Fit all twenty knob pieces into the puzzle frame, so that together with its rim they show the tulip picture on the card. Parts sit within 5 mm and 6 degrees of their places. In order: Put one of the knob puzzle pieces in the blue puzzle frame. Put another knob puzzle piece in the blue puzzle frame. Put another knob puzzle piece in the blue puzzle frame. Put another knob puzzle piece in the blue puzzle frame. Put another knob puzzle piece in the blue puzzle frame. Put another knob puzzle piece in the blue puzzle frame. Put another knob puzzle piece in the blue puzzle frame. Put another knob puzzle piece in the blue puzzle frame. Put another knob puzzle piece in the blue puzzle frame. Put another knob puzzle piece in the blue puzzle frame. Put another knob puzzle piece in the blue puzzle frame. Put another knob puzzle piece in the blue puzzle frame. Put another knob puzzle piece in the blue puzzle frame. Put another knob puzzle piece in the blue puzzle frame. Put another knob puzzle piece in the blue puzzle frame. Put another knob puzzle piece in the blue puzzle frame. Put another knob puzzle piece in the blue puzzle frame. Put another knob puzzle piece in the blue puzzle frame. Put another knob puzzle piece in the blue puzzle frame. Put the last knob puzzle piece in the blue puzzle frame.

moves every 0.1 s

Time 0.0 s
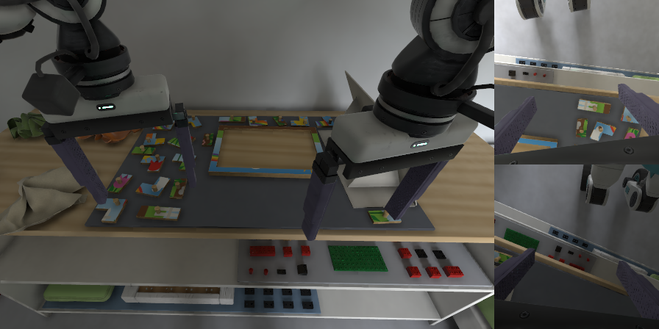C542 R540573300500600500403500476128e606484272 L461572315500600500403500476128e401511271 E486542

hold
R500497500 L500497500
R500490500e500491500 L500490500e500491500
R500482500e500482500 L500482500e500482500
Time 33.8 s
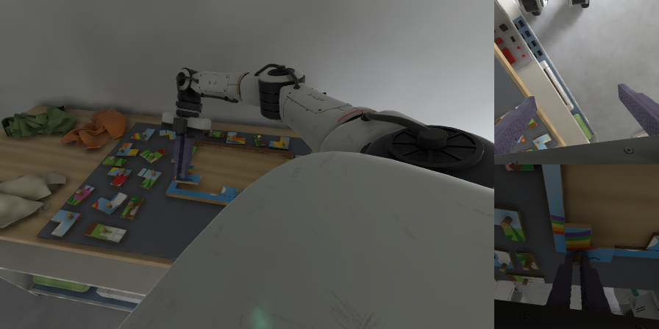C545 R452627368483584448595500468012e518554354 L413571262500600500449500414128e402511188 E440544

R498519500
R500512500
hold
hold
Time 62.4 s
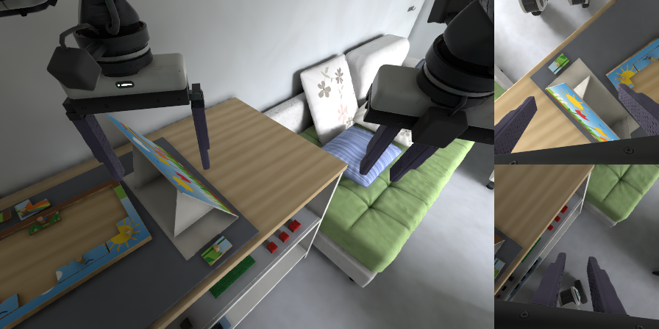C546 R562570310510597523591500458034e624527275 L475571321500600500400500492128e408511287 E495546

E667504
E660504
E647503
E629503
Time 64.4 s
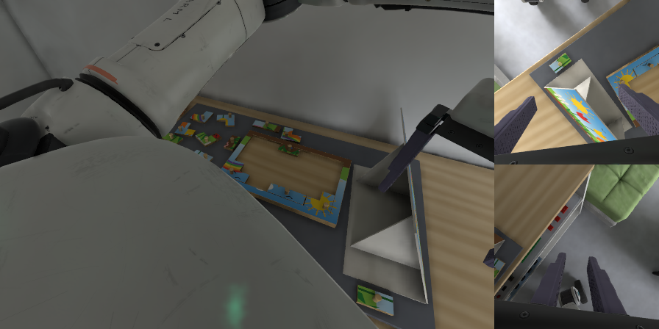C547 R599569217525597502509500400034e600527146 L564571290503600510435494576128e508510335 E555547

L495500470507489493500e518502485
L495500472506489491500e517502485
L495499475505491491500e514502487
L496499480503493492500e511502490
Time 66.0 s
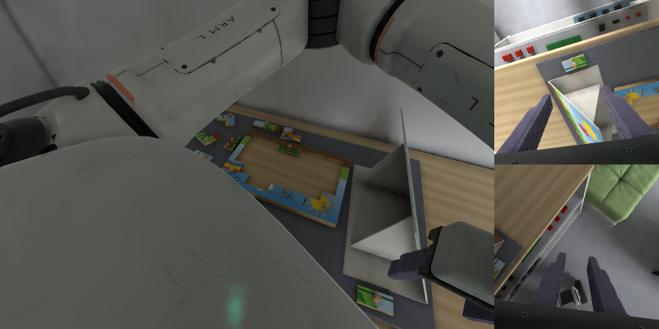C547 R599569217525597502509500400034e600527146 L563589274517595527415500553068e521515324 E555547

L507555507502495498467
L509554511502496499500
L510553514501498499500e504533502
L510550515501499499500e500534506
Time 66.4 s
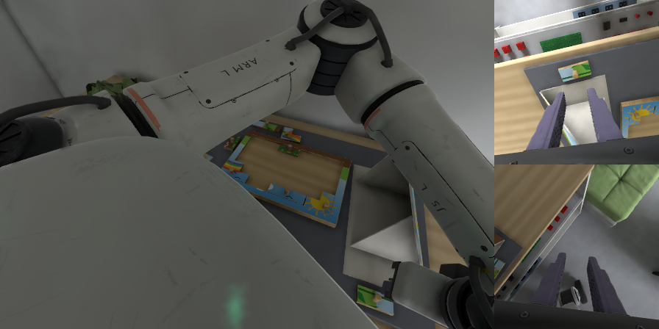C547 R599569217525597502509500400034e600527146 L566613278517594531412500548035e525529323 E555547

L508542514e500527503
L505533511
L503524506
L502516503
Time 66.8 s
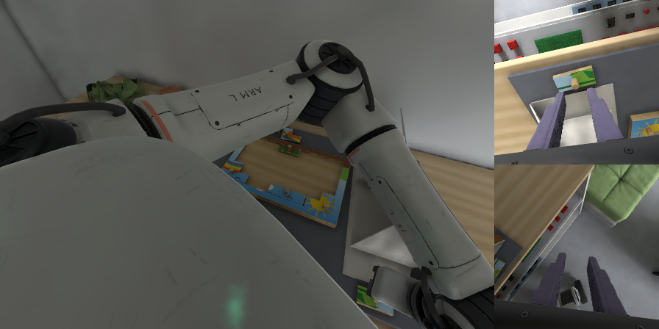C547 R599570217525597502509500400034e600527146 L569629283517593532412500548035e525539324 E555547

L501508501
L500502500
hold
hold
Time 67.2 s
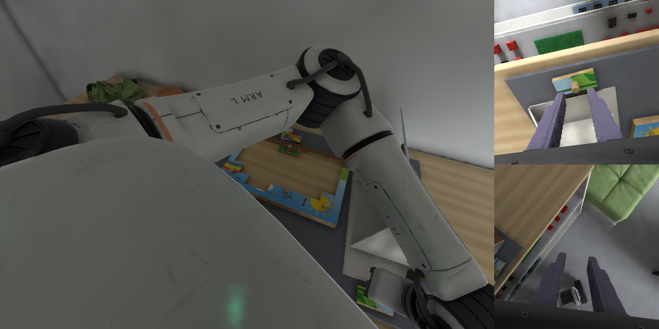C547 R599570217525597502509500400034e600527146 L569631283517593532412500548035e525540324 E555547

L500507500
L500513500500500500492
L500513500
L500509500
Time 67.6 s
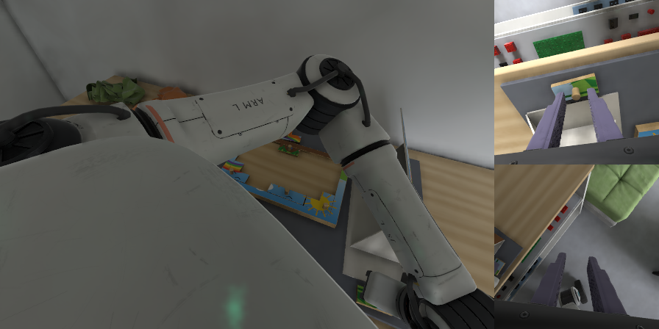C547 R599570217525597502509500400034e600527146 L569636283517593532412500548034e526542323 E555547

hold
hold
L500500500500500500473
hold
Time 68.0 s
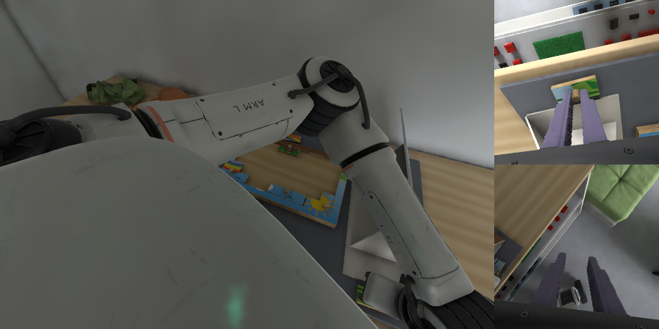C547 R600570217525597502509500400034e600527146 L569637283517593532412500548012e526543323 E555547

hold
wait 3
L498490501
L493480502500499500500
L479475506500498500500
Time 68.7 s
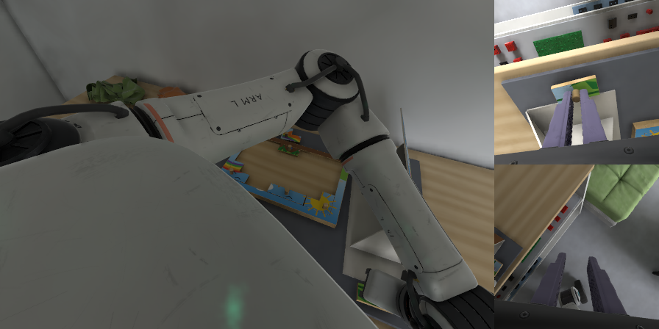C547 R599570217525597502509500400034e600527146 L568632284517593532412500547012e525540324 E555547

L464477511500496500500
L452483516500491500500
L443491520500485501500
L440496525500479501500
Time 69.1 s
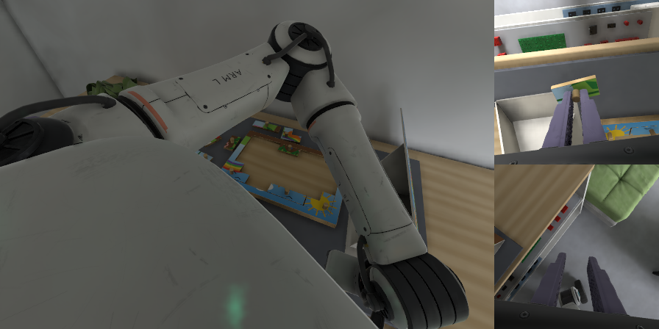C547 R599570217525597503509500400034e600527145 L548625290514593533407501535012e516535335 E555547

L442499530500474501500
L446500537500469501500
L451501543501464501500
L459501548501459501500
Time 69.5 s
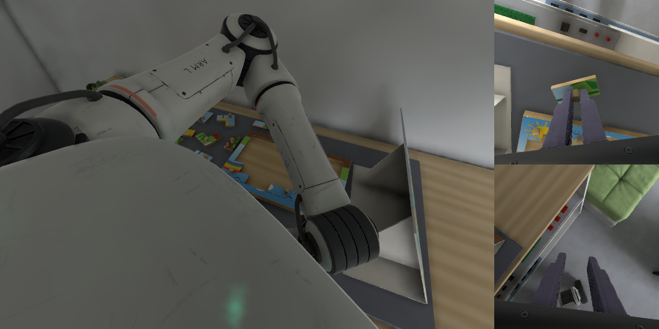C547 R599570217525597503509500400034e600527145 L524624306498594535401501490012e497537348 E555547

Re500500501 L467501552500455501500e444496521
L477501550500453501500
L486500546500452501500
L494499541501451501500
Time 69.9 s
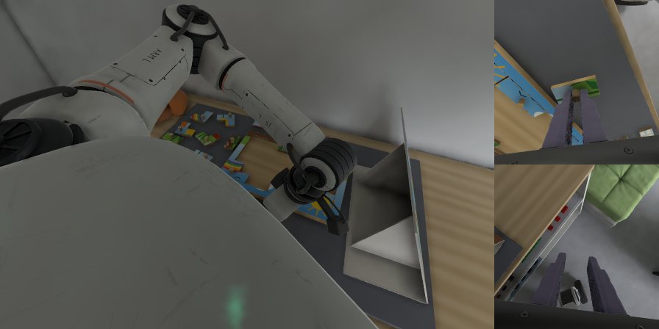C547 R600569217525597503509500400034e600526145 L514624328474594524432500427012e475535355 E555547

L498500537501452500500
L502500533501452500500
L506500530501452500500e492500502
L508499528501452500500e496501500
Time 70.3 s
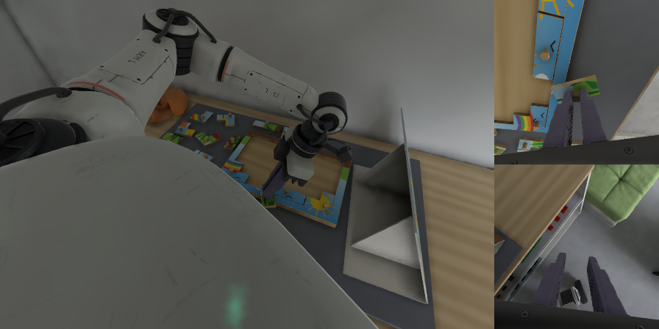C547 R600569217525597503509500400034e600526145 L514624343464593499502500400012e469537356 E555547

L510499527501452500500e496501501
L511500525501452500500
L513500525501452499500
L513500524501452499500
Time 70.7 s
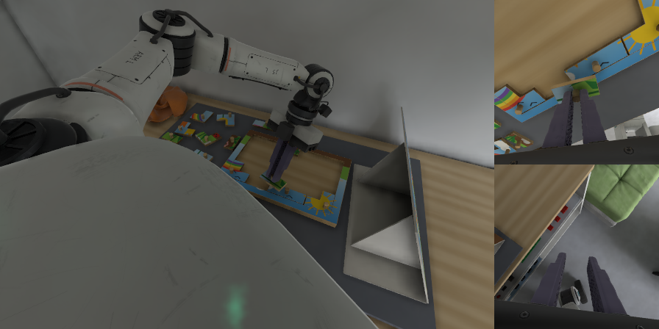C547 R599569217525597502509500400034e600526146 L520623355474593475570500428012e467538356 E555547

L514500524501452500500
L515500524501452500500
L516500524500452500500
L516501524500452500500
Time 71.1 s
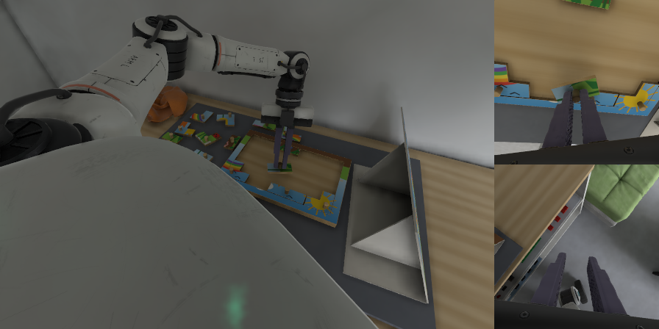C547 R599569217525597502509500400034e600526146 L526623365498593464600501495012e464540356 E555547

L517501524501452500500e487498500
L516502524501453500500e484496499
L516503523500455500500
L514508521500461500500
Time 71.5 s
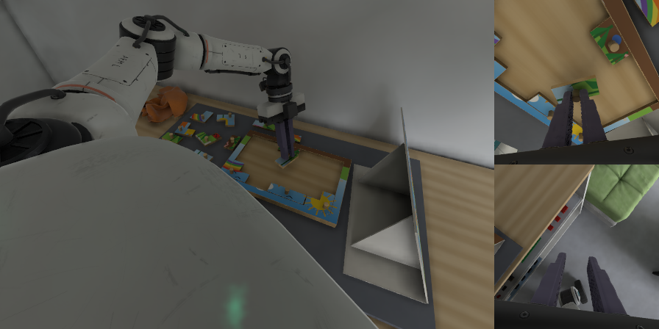C547 R599569217525597502509500400034e600526146 L534624376522593471578501563012e459539356 E555547

L511512517501470500500
L506514510501482500500
L503514504500493500500
L501509501500498500500
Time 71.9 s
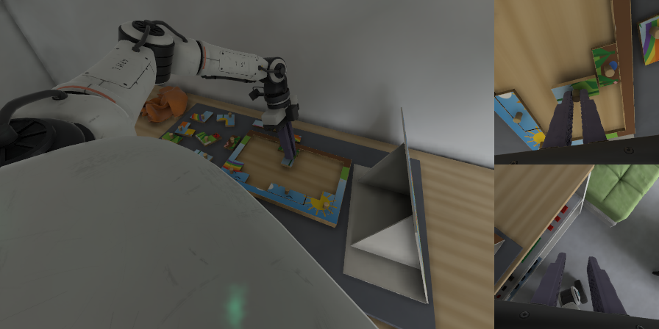C547 R600569217525597502509500400034e600526146 L537630381529593480555501583012e458541356 E555547

hold
hold
hold
hold
L500501501
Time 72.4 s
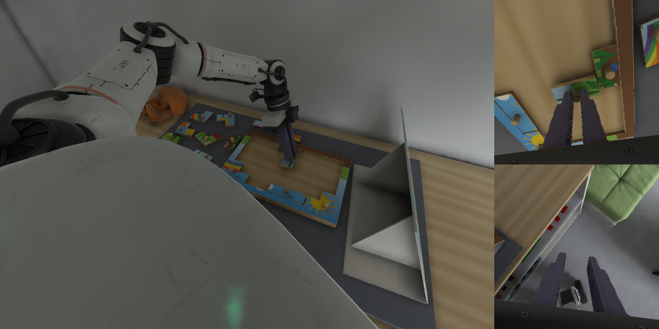C547 R599569217525597502509500400034e600526146 L537631381529593480555500584012e458542356 E555547

hold
L500503500
L500505500
L500506500
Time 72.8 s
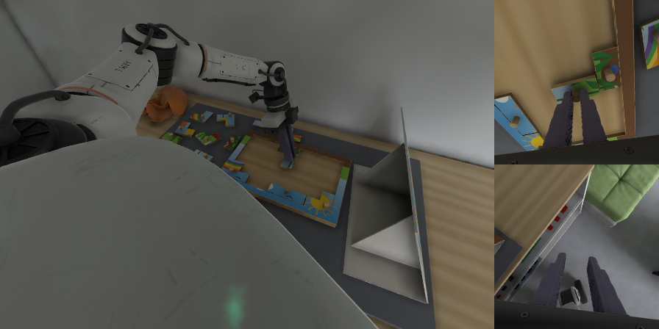C547 R599569217525597502509500400034e600526146 L537632381529593480555501583012e459542356 E555547

L500505500
L500504501
hold
L501500501
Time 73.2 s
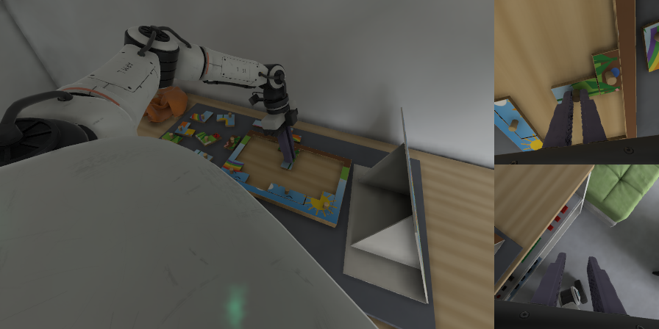C547 R599569217525597502509500400034e600526146 L537634381529593480555501583012e459543356 E555547

hold
hold
L500500500500500500510
L500500500500500500509
hold
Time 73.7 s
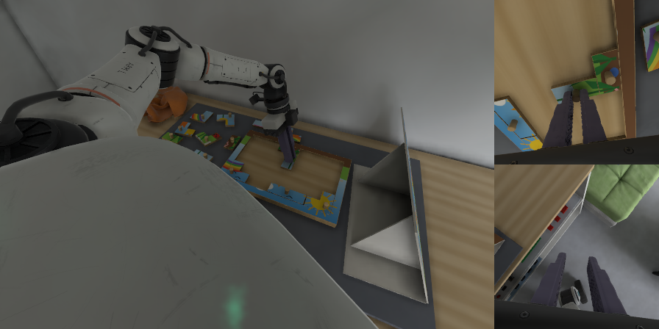C547 R599569217525597502509500400034e600526146 L537634382529593480555501583018e460543356 E555547

hold
hold
L500494500
L499485500
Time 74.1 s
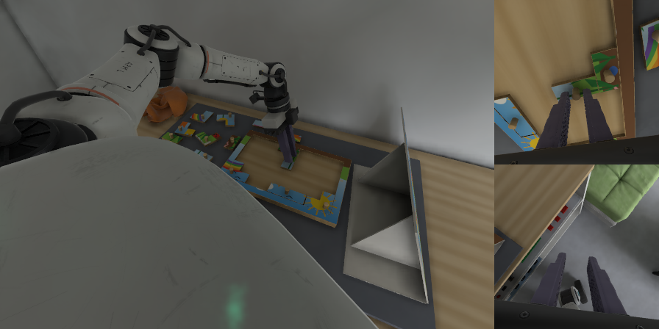C547 R599569217525597502509500400034e600526146 L537632382529593480555500583021e459543356 E555547

L494482504501503501500
L487485510502506503513
L475491519504511506500
L464494527507516508500
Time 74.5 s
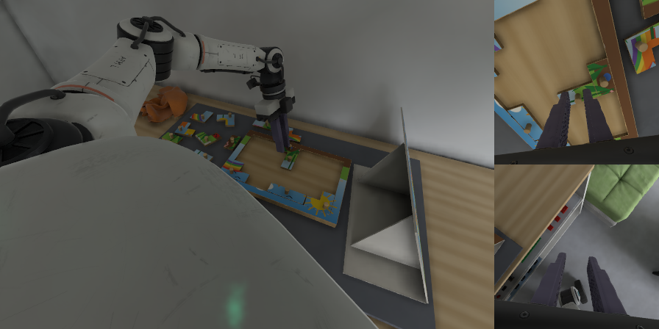C547 R599569217525597502509500400034e600526146 L529626388521596482566500575031e458540356 E555547

L456497533509519510500
L451499538511521511500
L449501540513522510500e494494501
L449502540514522509500
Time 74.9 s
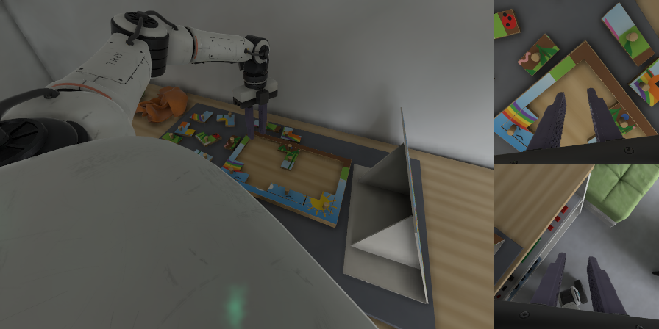C547 R599569217525597502509500400034e600526146 L507626405503600496586500550034e456538356 E555547

L450500540514522507500
L450499540514522506500
L451499540515522505500
L452499539516522504500
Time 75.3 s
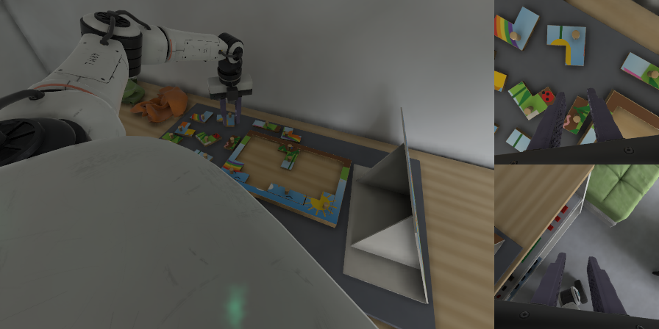C547 R599569217525597502509500400034e600526146 L485626423497598518598500518034e445537354 E555547

L453499539516522502500
L453499539515522501500
L457502535514520500500
L463507530513517498500
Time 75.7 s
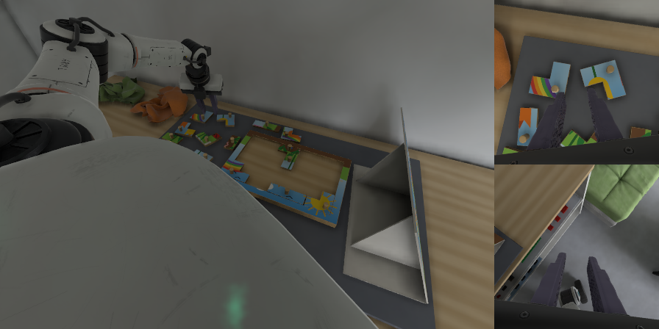C547 R600569217525597502509500400034e600526146 L466626439505592539599500486034e432539350 E555547

L473511523510513498500
L482512516506508499500
L491509509503504500500
hold
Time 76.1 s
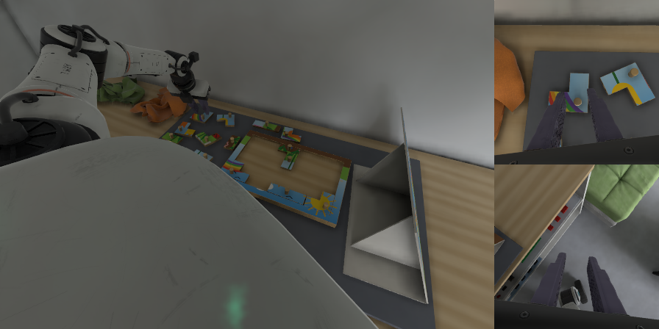C547 R599569217525597502509500400034e600526145 L459631445511589545597500476034e430541349 E555547

hold
hold
hold
L500507500
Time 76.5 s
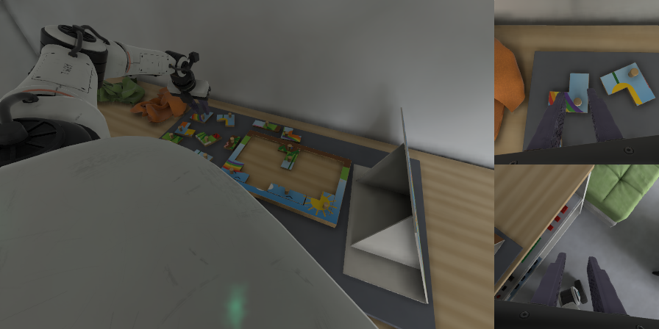C547 R599569217525597502509500400034e600526146 L459631445511588545597500476034e430541349 E555547

L500513501500500500493
L500513501
L499509500
hold
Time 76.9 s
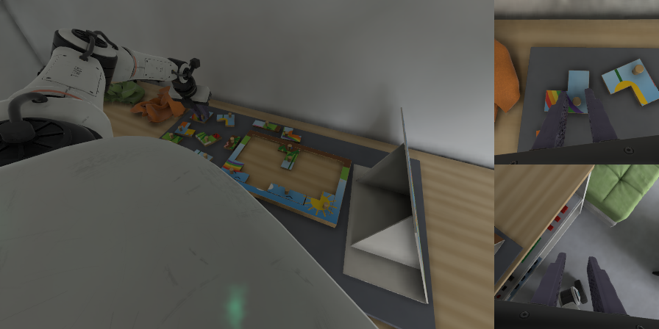C547 R599569217525597502509500400034e600526146 L459636445511588545597500476027e433542350 E555547

L500501500
L500501500500500500473
hold
hold
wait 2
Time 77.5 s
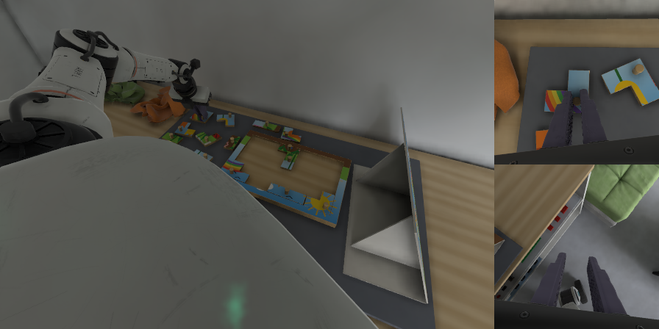C547 R599569217525597502509500400034e600526146 L459636445511588545597500476012e433542350 E555547

hold
L499489500
L500479499
L506476493500496499500
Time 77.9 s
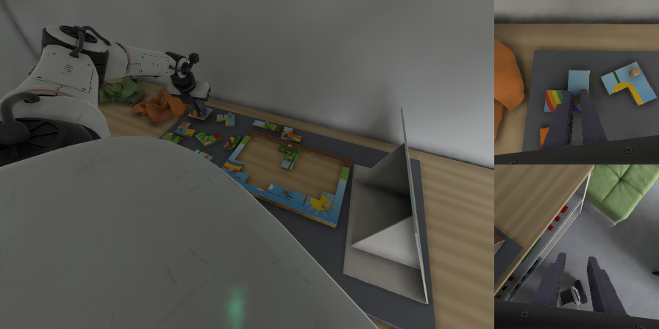C547 R600569217525597502509500400034e600526146 L459630445511588545597500477012e430541349 E555547

L511478486500490499500
L517484478500484500500
L521491472500479500500
L526496466500474500500
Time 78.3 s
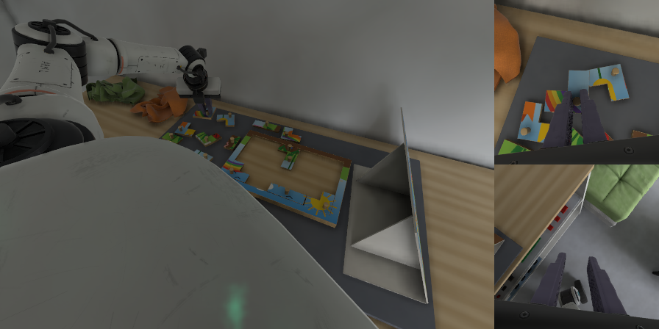C547 R600569217525597502509500400034e600526146 L467624434499588547600500504012e424538346 E555547

L530499460500470500500
Re500501500 L533500457500468500500e525497513
L534500456499468500500
L534500455499468500500
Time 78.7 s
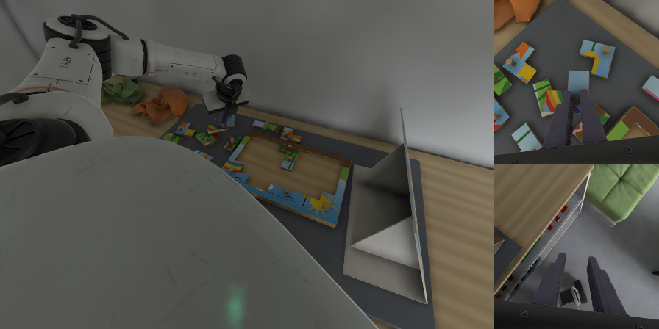C547 R599570217525597502509500400034e600527146 L481624415478588542587499549012e433538351 E555547

L533502453499467501500
L534502453499466501500e549499513
L535502452498467500500
L532501456499469500500
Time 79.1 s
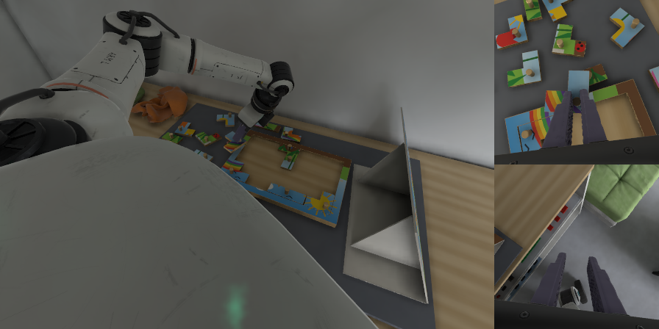C547 R599569217525597502509500400034e600527146 L496624394460588525553500585012e453538356 E555547

L528502461499473500500
L522504470499480500500
L515506480499486500500
L507513490500493499500
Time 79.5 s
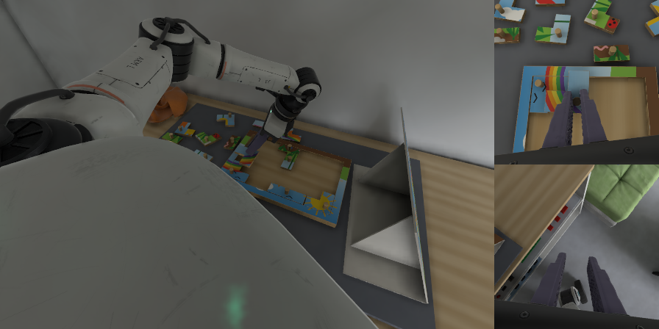C547 R599569217525597502509500400034e600527146 L504626383455588513528500596012e466540356 E555547

L502519497500498499500
L500516500
hold
hold
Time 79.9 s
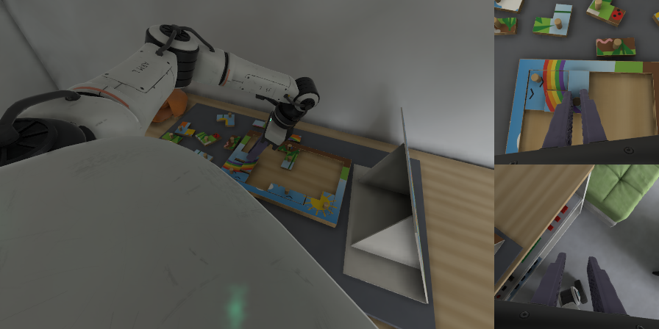C547 R599569217525597502509500400034e600527146 L504631382455588513527500596012e468542356 E555547

hold
L500500500
hold
L500501500
L500503500
L500505499
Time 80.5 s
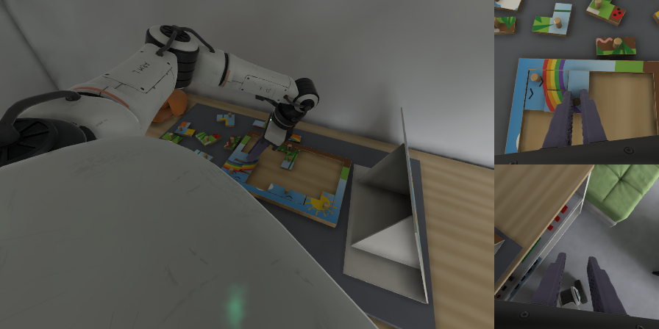C547 R599569217525597502509500400034e600527146 L504632382455588513527500596012e468543356 E555547

L500506499
L500505500
L499503500
hold
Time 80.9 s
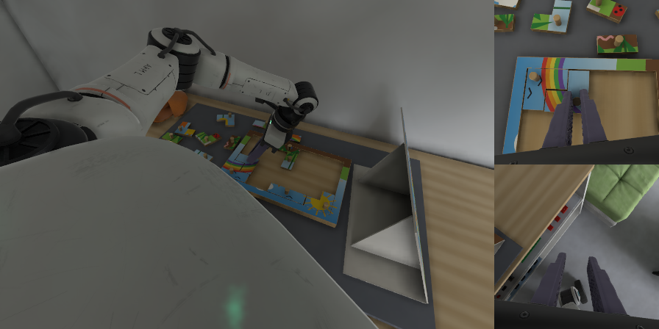C547 R599569217525597502509500400034e600527146 L504634382455588513527500596012e468543356 E555547

L498501499
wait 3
L499501500500500500510
L499501500500500500509
hold
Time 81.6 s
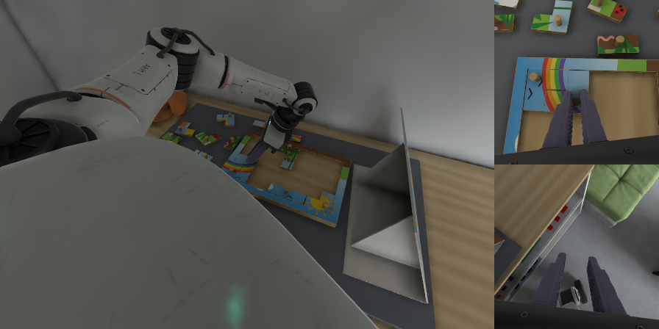C547 R599569217525597502509500400034e600527146 L504634382455588513527500596012e468543356 E555547

hold
hold
hold
L501495500
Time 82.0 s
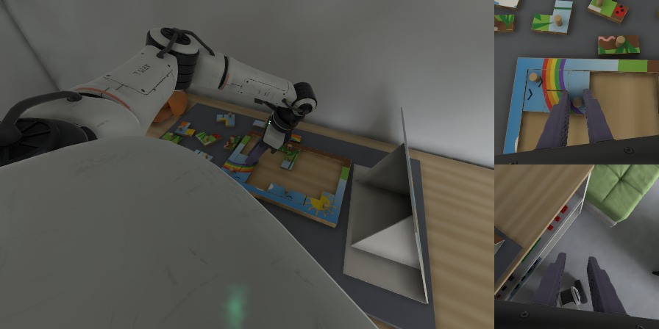C547 R599569217525597502509500400034e600527146 L504634382455588513527500596021e468544356 E555547

L501486500
L501482503500503500500
L503484510500509500500
L506488519500517501513e499490500
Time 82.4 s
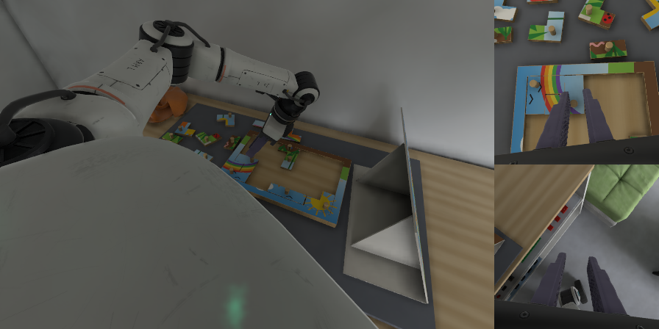C547 R600569217525597502509500400034e600527146 L505627385457588517537500593021e466541356 E555547

L509491530500527501500
L513495538500535500500
L514498542500540500500
L515499544500542500500
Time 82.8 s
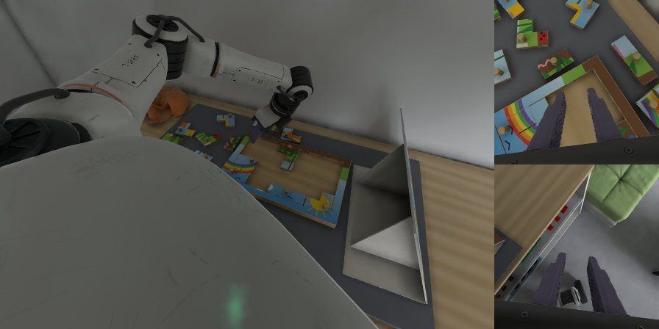C547 R599570217525597502509500400034e600527146 L510626402471588537580501560034e464539356 E555547

L516500545501543499500
L516500545501543499500
L516500544500543499500
L516502542500542499500
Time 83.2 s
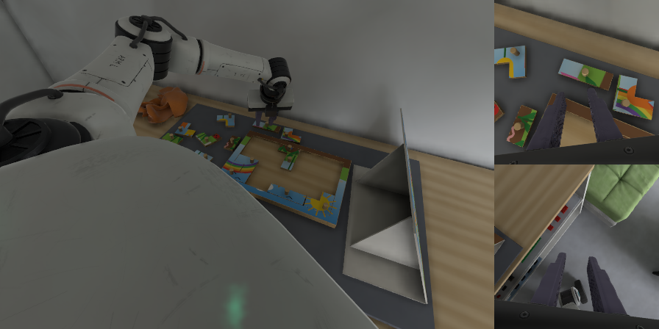C547 R599570217525597502509500400034e600527146 L518626421500589546600501499034e457539356 E555547

L514507537500537499500
L511510530501529499500
L508512521501520499500
L504511512501511499500
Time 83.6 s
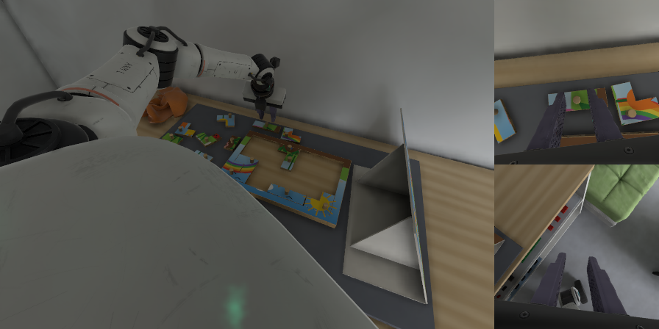C547 R599570217525597502509500400034e600527146 L522630433518589543592501461034e459543356 E555547

L502506505501505499500e503500500
Le500497500
hold
hold
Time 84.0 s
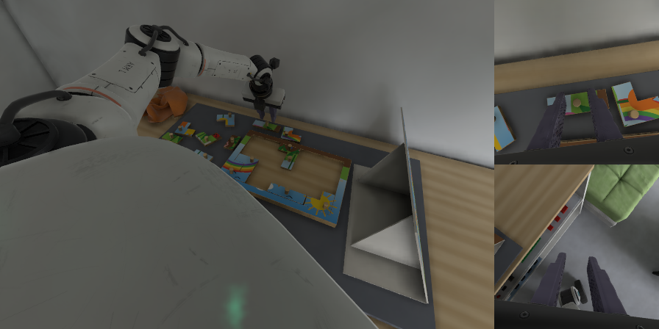C547 R600569217525597502509500400034e600527146 L522630433519588543591500459034e459543356 E555547

L499507500
L499514500500500500493
L499514500
L500509500
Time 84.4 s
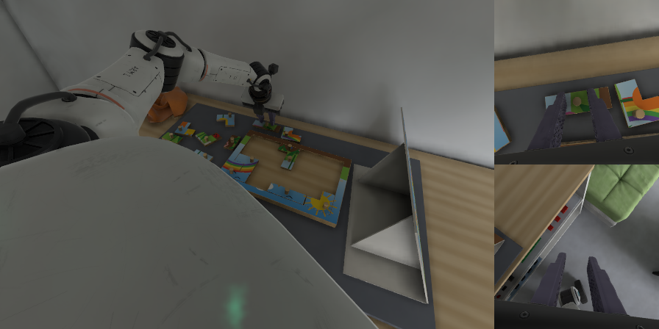C547 R599569217525597502509500400034e600527146 L522635434519588543591500459027e461545356 E555547

L500504500
hold
hold
L500500500500500500473
